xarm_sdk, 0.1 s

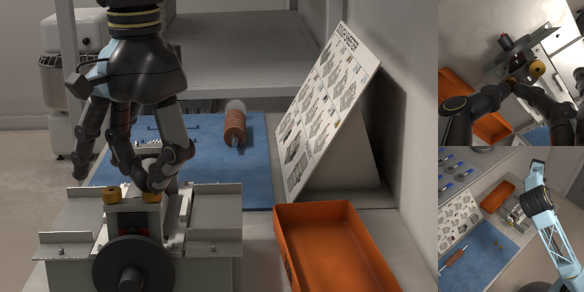R 712 -383 202, 1 1 -100, -83 56 0, 2, tips 0 -12 172, 30 98 175, 0 13 175, -30 95 177. Camera 892 -1083 503, -12 93 -35, 99 11 -4
arm.set_servo_cartesian([712.2, -383.4, 202.2, -179.7, 0.6, -123.8])
arm.set_gripper_position(11)
arm.move_thumb(0.0, -12.4, 172.1)
arm.move_index(30.3, 98.3, 175.2)
arm.move_middle(0.0, 12.9, 175.3)
arm.move_ring(-30.3, 94.6, 176.7)

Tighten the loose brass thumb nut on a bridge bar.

arm.set_servo_cartesian([714.5, -383.8, 194.1, -180.0, 0.5, -134.2])
arm.set_gripper_position(1)
arm.move_thumb(0.0, 4.7, 163.6)
arm.move_index(30.3, 97.9, 175.4)
arm.move_middle(0.0, -20.4, 155.9)
arm.move_ring(-30.3, 94.4, 176.7)
